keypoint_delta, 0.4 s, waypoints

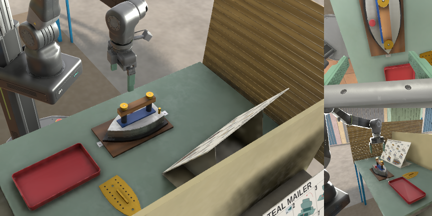R -78 786 944, 0 100 1, 53 1 -85, 110. Base. Camera 1036, 5 70 71, 100 -7 0

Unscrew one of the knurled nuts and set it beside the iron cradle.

R501510468490501490510498504
